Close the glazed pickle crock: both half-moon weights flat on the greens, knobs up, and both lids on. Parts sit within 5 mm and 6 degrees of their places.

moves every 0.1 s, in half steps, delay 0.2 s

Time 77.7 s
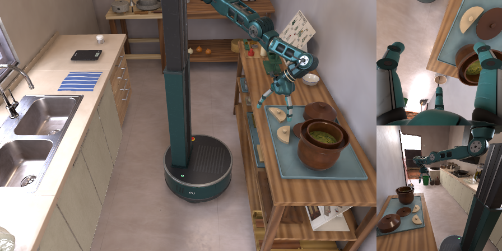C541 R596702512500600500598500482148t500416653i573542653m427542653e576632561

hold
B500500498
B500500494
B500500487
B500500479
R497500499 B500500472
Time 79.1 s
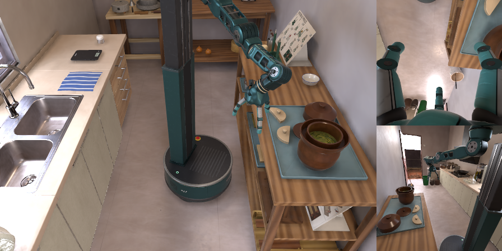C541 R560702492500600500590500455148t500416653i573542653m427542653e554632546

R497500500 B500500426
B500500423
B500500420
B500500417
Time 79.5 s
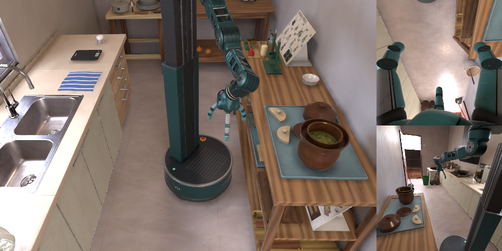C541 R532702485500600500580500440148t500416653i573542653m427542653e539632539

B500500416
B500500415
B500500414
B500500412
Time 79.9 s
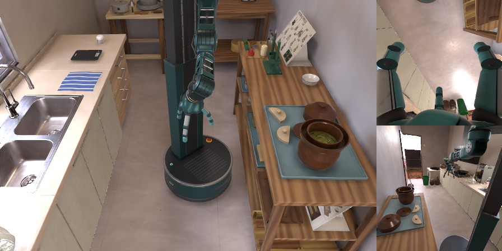C541 R495702484500600500562500422148t500416653i573542653m427542653e516632535

B500500413
B500500414
B500500416
B500500416
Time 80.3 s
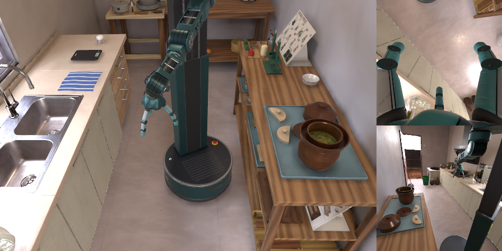C541 R457702492500600500540500409148t500416653i573542653m427542653e490632536

B500500419
B500500422
B500500426
B500500429
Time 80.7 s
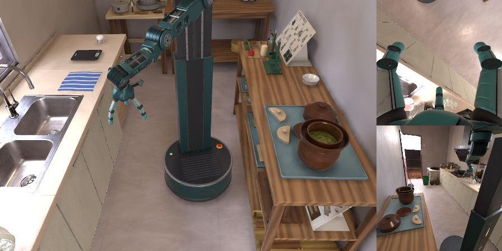C541 R421702511500600500514500401148t500416653i573542653m427542653e462632546

B500500434
R502498500 B500500438
B500500443
R502500499 B500500448
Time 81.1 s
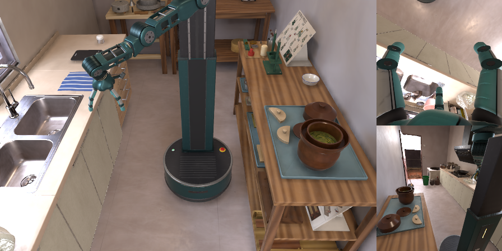C541 R401702529500600500496500400148t500416653i573542653m427542653e449632554

B500500455
R502500499 B500500461
B500500466
B500500472
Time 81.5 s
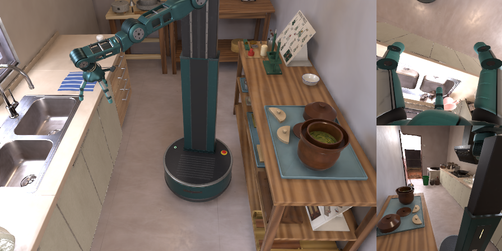C541 R386702547500600500480500402148t500416653i573542653m427542653e436633567

R501500497 B500500479
B500500486
B500500493
R502500499 B500500499
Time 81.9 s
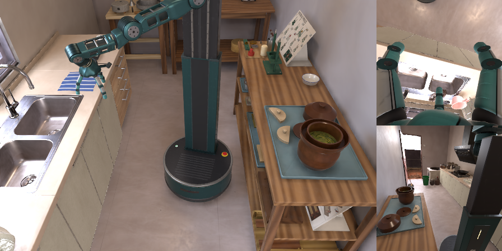C541 R380702555500600500474500403148t500416653i573542653m427542653e432632571

B502500507
B504500517
B506500526
R501500495 B508500534
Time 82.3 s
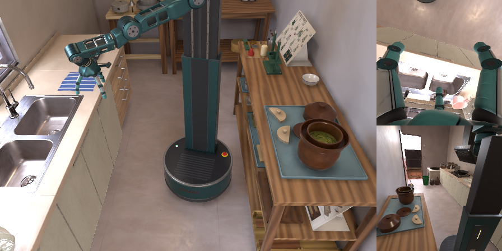C541 R381702553500600500475500403148t500416653i573542653m427542653e432632569

B510500541
B511501548
B513501555
R502498499 B515501560
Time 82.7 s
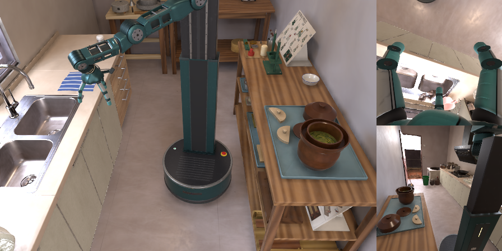C541 R389702537500600500485500401148t500416653i573542653m427542653e437632561

B516501566
R503500497 B517501571
B518501575
B519501579
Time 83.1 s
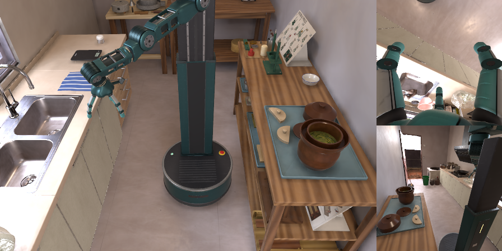C541 R408702510500600500503500400148t500416653i573542653m427542653e450632543

R502500500 B520502582
B521502584
B520502583
B520502583
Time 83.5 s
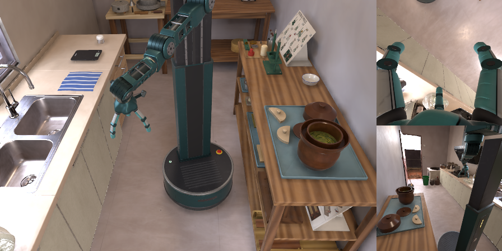C541 R444702478500600500530500405148t500416653i573542653m427542653e478632520

B520502583
B520502580
B519502578
B518502575
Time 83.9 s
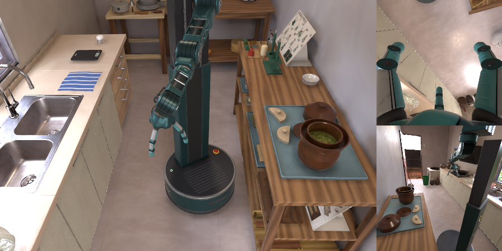C541 R477702460500600500550500413148t500416653i573542653m427542653e498632509

B517501571
B516501565
B515501560
B513501555
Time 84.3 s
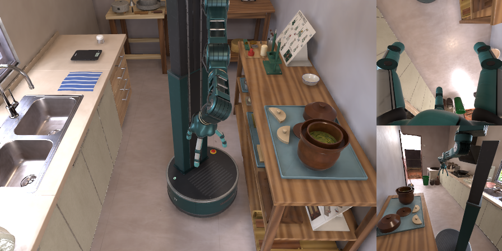C541 R519702450500600500569500428148t500416653i573542653m427542653e531632502

B511501548
R497500501 B509501541
B508501533
B506501524
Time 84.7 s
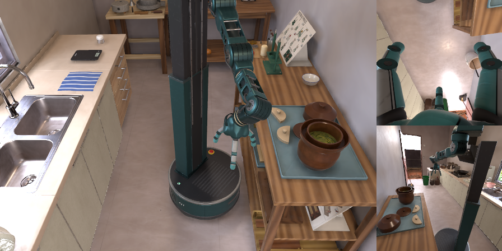C541 R545702448500600500579500439148t500416653i573542653m427542653e549632502

R497498500 B504501516
R496498499 B502501508
hold
hold
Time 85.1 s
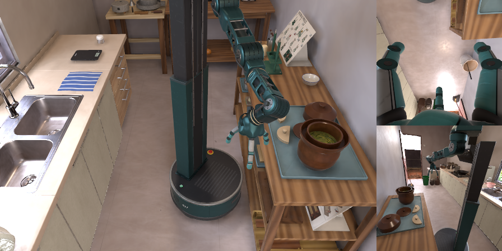C541 R554702448500600500582500443148t500416653i573542653m427542653e555632502

R499500502
hold
hold
R501500498500498500500t500501500i499500500m501500500 B500500500
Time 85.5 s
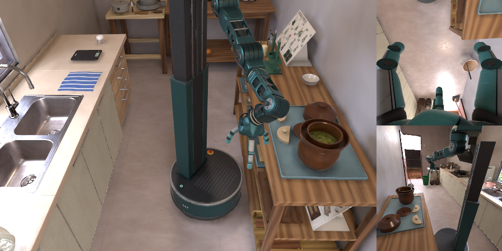C541 R553702448500600500582500443148t500416653i573542653m427542653e555632502

R498500496500494500500t500507500i494497500m506497500e497508503
R487500484498476496500t500512500i490494500m510494500e495522503
R480500471497458495500t500511500i490494500m510494500e485526506
R477502468492454494500t500509500i491495500m509495500
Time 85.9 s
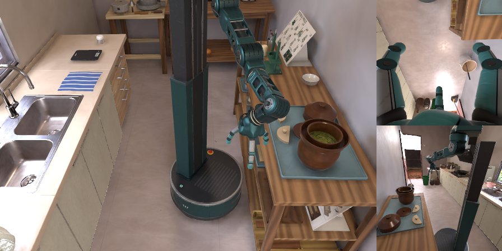C541 R553702447501600500587499450138t500423653i567539653m433539653e555634502

R480504474489456494500t500506500i491495500m509495500
R485508483487458494500t500505500i491495500m509495500
R493512497484456495500t500505500i492495500m508495500
R506520512480456496500t500506500i497498500m503498500
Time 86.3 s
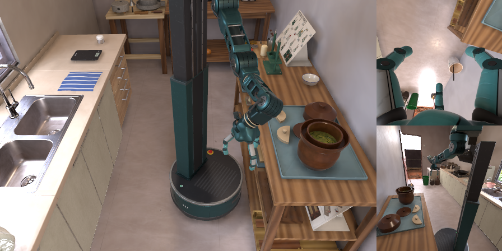C541 R548703441507600494598492481114t500433653i556532653m444532653e551647506

R522526533478458498500t500508500i497498500m503498500
R537528550476460498500t500502500i493496500m507496500
R548532567474462497500t500498500i499499500m501499500
R558532581473466496500t500502500
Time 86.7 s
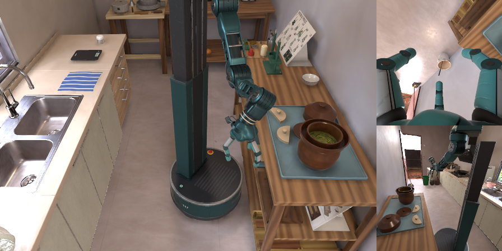C541 R551707445512598484599490510103t500440653i551530653m449530653e551664516

R562530586473472496500t500510499i491495499m509495499
R562530589475478495500t500504500i501501500m499501500
R562528589479482494500
R563526587482484491500
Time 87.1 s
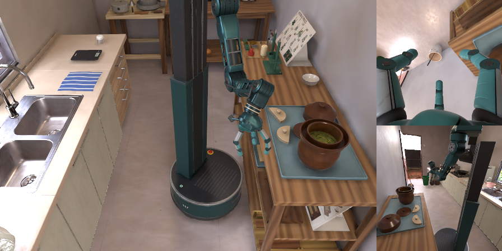C541 R563714462519593468593493535091t500444652i546526653m454526653e551685540

R564526586483484489500
R563524587485486490500
R563522587487488487500
R563522587490488487500
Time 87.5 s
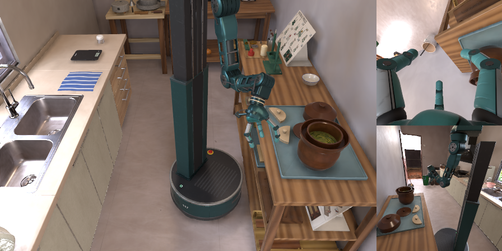C541 R577719480529587459588493547099t500442653i550529653m450529653e549695563

R563520587493488487500
R563520587496488486500
R563520584499488486500
R564518586503488487500
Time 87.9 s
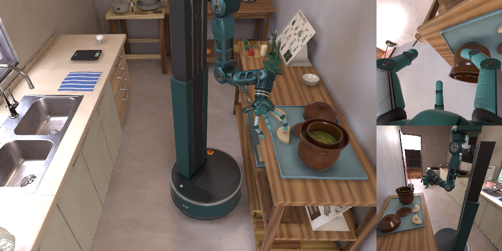C541 R593724501541580455583489555099t500442653i550529653m450529653e541698582

R563518587509488489500
R564518586512490492500
R566522584515490497500
R566524584519490505500
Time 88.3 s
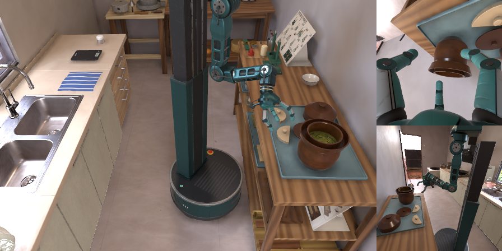C541 R605727518549578461577481560099t500442653i550529653m450529653e537698585

R565530581525490517500
R563542574527492527500
R555558563528496535500
R542568547525500539500
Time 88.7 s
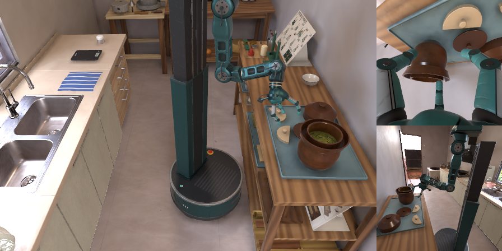C541 R619733536546585475575478562099t500442653i550529653m450529653e543698582

R526566531520502532500
R515558520512502520500
R505542509505502509500
R502524504503500503500
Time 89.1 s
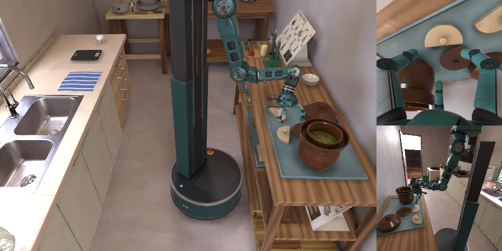C541 R626749546522597490580488559099t500442653i550529653m450529653e563694578

R500510503
hold
hold
hold
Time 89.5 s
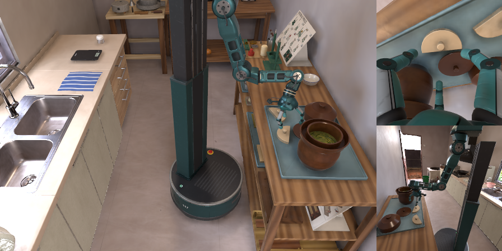C541 R626752546521597491580488559099t500442653i550529653m450529653e564694577

R501502498
R500510500e503508500
R500522500e503522500
R500530500e500532500
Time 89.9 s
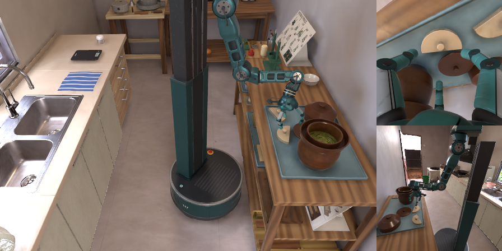C541 R627753546521597491580488559099t500442653i550529653m450529653e564694577

R500522500e501526498
R500508500
hold
hold
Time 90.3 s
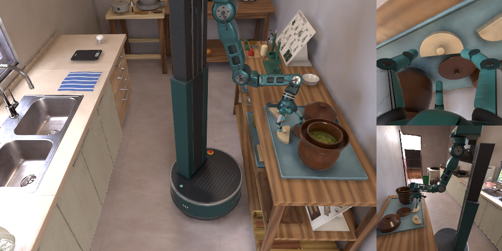C541 R627757546521597491580488559099t500442653i550529653m450529653e564699578

hold
hold
R500508500502500507500t500503500i497498500m503498500
R499518502504500511500t500509500i492495500m508495500
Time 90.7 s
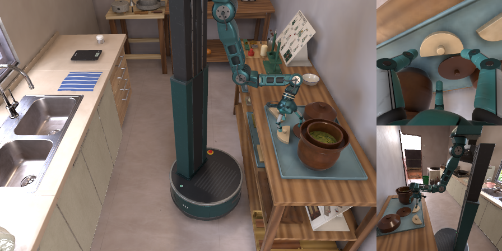C541 R626757546521597491580488559099t500442653i550529653m450529653e564699578

R498532506507500516500t500510500i490494500m510494500
R498540509509500520500t500509500i490494500m510494500
R499538504509500520500t500511500i490494500m510494500
R500532503506500518500t500512500i489494500m511494500
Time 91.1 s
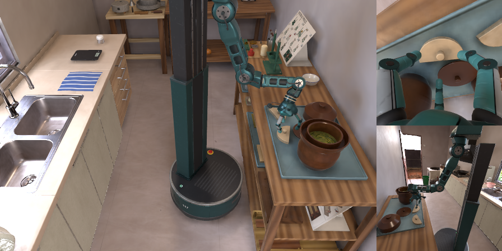C541 R626763547512599495581493558082t500451653i543525653m457525653e568698577

R500522500504500514500t500512499i489494499m511494499
R500512500504500508500t500513499i489493499m511493499
Rt500513500i489494500m511494500
Rt500512500i490494500m510494500
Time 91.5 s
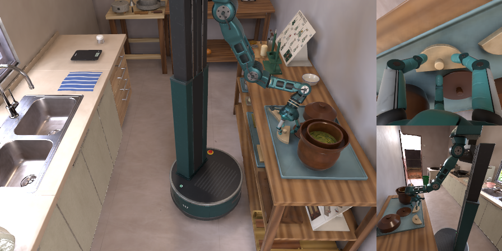C541 R626769548500600500581500558054t500465653i531518653m469518653e578693574

Rt500512500i490494500m510494500
Rt500511500i489494500m511494500
Rt500505498i493496497m507496497
Rt500501500i499499500m501499500
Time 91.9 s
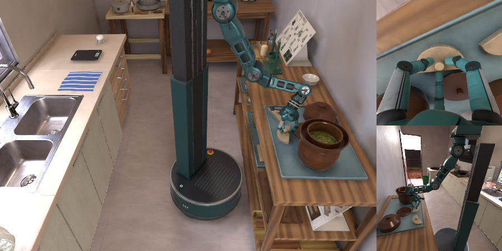C541 R625769548499600500581500558026t500480652i519511653m481511653e579692574

Rt500505498i493496497m507496497
Rt500514495i484491492m516491492
Rt500520489i475485483m525485483
R498492499t500521489i474485482m526485482
R498482499498500499500
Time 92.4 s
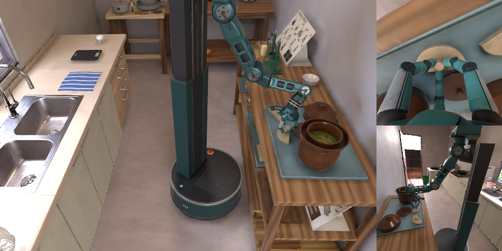C541 R625769548499600500581500558016t500485652i514508652m485508652e579693574

R498468499496498492500
R499454502494494485500
R496430502491480482500
R497410503490464484500
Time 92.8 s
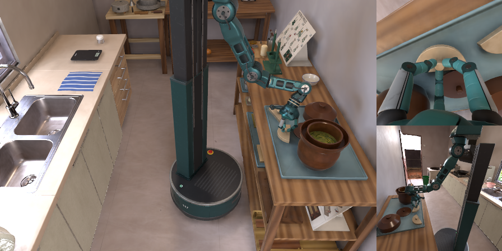C541 R625766548502600499581499558015t500485652i514508652m486508652e576694574

R499408502489454488500
R502412501489446494500
R504416501490444500500
R507416498490444502500
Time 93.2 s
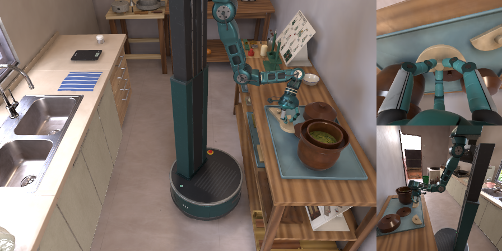C541 R625749548514599494565495576015t500485652i514508652m486508652e565699578

R515412491492446507500
R522410482495452509500
R535422467498470509500
R546440453501490508500
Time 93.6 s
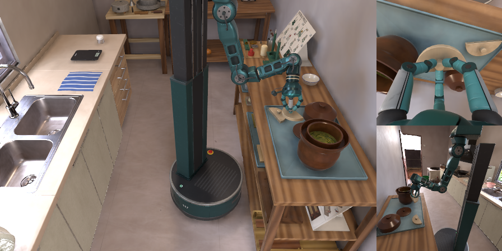C541 R628728547514599494525502597015t500485652i514508652m486508652e566698578

R556458434504512508500
R558472419505530509500
R553484409507546508500
R544490404507554508500
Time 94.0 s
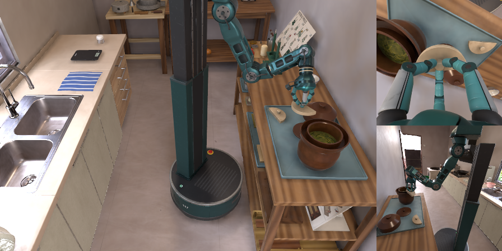C541 R637717535508600496522502597015t500485652i514508652m486508652e584689570

R531496402505552507500
R517500403502544504500
R504504416500528503500
R496504435502514501500
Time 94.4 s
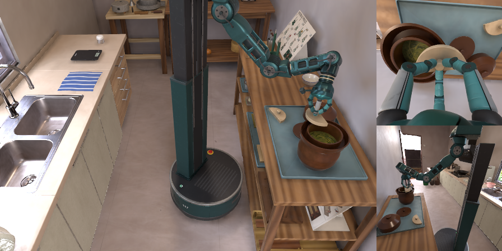C541 R645716517501600499552500585015t500485652i514508652m486508652e596676559

R493502458500504500500
R495502475
R498506490
R500506497
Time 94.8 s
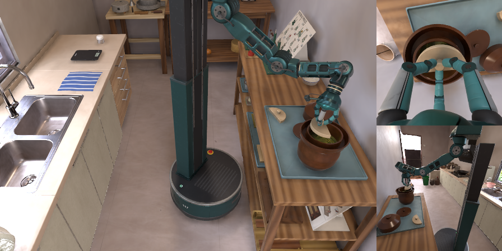C541 R645717502499600501564500577015t500485652i514508652m486508652e600666548

R499504502
hold
hold
hold
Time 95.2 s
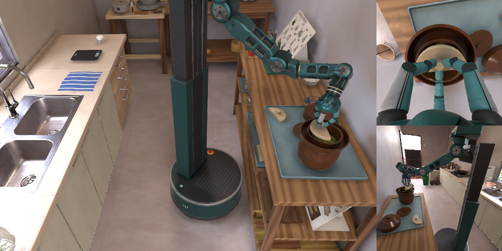C541 R645718501499600500563501577015t500485652i514508652m486508652e600666548

hold
R500504500500500497500
R497512500501498493500
R496528499501498493500t500520488i474487482m526486482
R496542499i474487482m526486482
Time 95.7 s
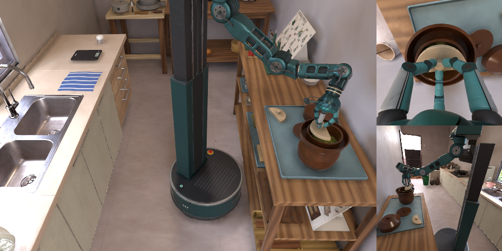C541 R645719501500600500563500577015t500485652i514508652m486508652e599667548

R497550500500500497500i474487483m526486483
R499550502i474487483m526486483
R499544502i474487483m526486483
R499534502i474487483m526486482
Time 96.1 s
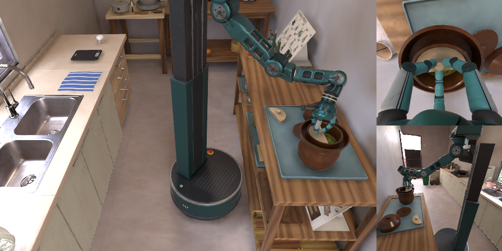C541 R644730501504600500563497578015t500486652i514508652m486508652e597670549

R500520500i474487483m526486482
R500510500i474487483m526486482
Rt500519489i474487483m526486482
Ri474487483m527486482
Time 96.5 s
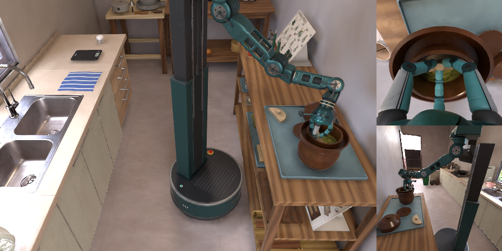C541 R644735501504600500563498578015t500486651i514508652m486508652e597670549

Ri474487483m527486482
Ri474487483m527486482
R497504500t500515492i480490488m521489487
R497502500t500505498i493496497m507496497
R498500499502500501500t500499500i501500500m499500500
R498498499t500499500
R498496499t500498500i501501500m499501500
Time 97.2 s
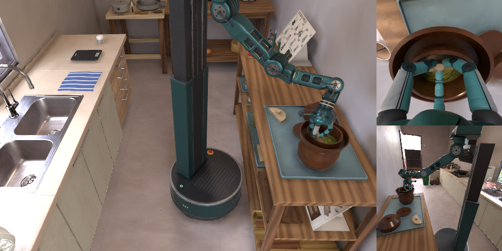C541 R644735501504600500563498578016t500485652i514508652m485509652e597670549

R499486502t500498499i502501499m499501499
R499472504t500494500i505503500m496502500
R497454513498494499500t500488500i510506500m490506499
R495444525498486499500t500484501i514508501m486508500
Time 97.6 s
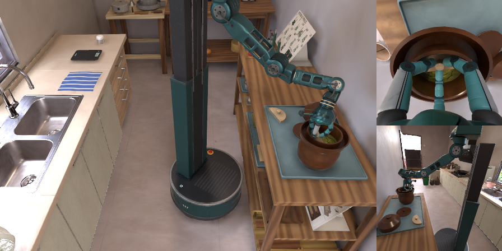C541 R644733502503600501563497578021t500482651i516509652m483510652e597670549

R489448548500474500500t500482500i516509500m484509500
R483458571501466498500t500481500i516509500m484509500
R480476592501460498500t500483500i515509500m486508500
R476492602501458498500m490506500
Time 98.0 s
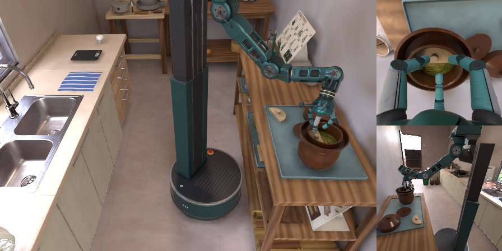C541 R642723509504600501552498586056t500464652i531518652m468518652e591679556

R476508606501454498500
R476520606500452497500
R479532602500450497500
R480542597500446497500
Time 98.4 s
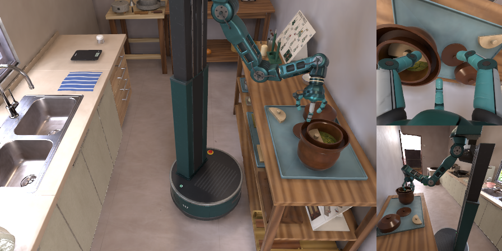C541 R638722531506600502522497598084t500450652i543525653m457525652e580691570

R480552595500440497500
R481558593498436496500
R482562591497432495500
R484562590497430495500
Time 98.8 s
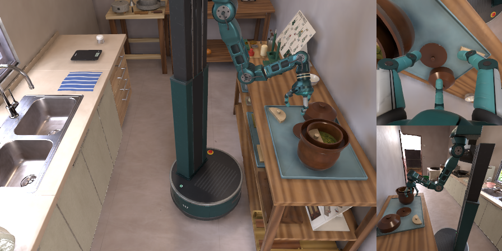C541 R634731552507600503480498598085t500450652i544525652m456525652e564699580

R483564587497432495500
R483566584495434493500
R484566583498442493500
R485562578498452493500
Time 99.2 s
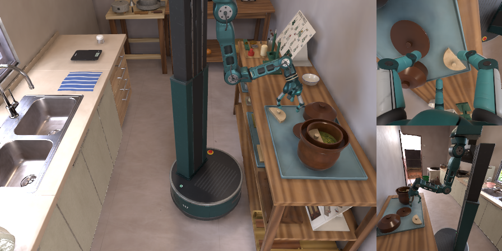C541 R630745571508600503435503576085t500450652i544525652m456525652e548703584

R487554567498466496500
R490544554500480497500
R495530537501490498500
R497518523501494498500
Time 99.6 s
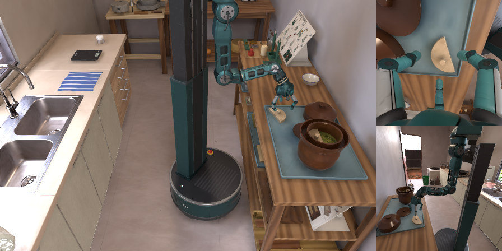C541 R627757586510599503415507551085t500450652i544525652m456525652e541703584

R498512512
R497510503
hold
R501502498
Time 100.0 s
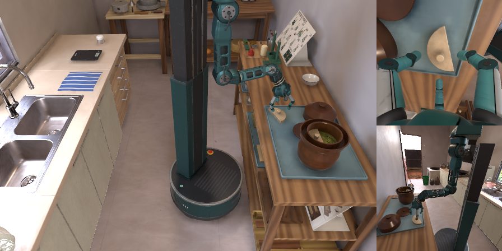C541 R627761591511599504413508548085t500450652i544525652m456525652e540703584

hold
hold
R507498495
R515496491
